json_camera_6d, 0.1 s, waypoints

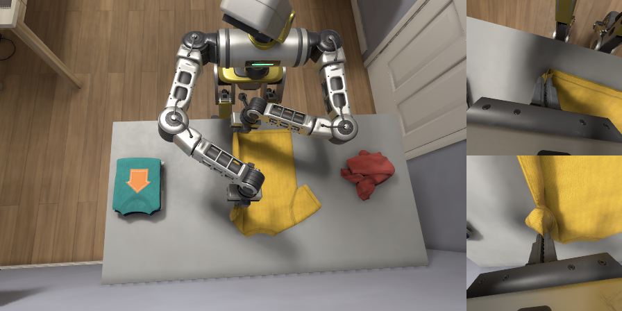R 19 168 982, -19 44 88, 98 4 19, 3. L 15 -107 1105, -32 26 91, 95 3 32, 4. Base. Camera 1902, 4 -26 -96
{"right": {"position": [0.019, 0.168, 0.982], "rotation": [-0.047, -0.897, 0.439, 0.981, 0.040, 0.188], "gripper": 0.003}, "left": {"position": [0.015, -0.107, 1.105], "rotation": [-0.056, -0.965, 0.255, 0.947, 0.029, 0.321], "gripper": 0.004}, "base": [0.000, 0.000, 0.000]}

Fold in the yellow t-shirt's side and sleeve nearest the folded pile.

{"right": {"position": [0.025, 0.167, 0.981], "rotation": [-0.085, -0.893, 0.443, 0.977, 0.013, 0.213], "gripper": 0.001}, "left": {"position": [0.018, -0.107, 1.106], "rotation": [-0.056, -0.966, 0.253, 0.945, 0.031, 0.327], "gripper": 0.001}, "base": [0.000, 0.000, 0.001]}
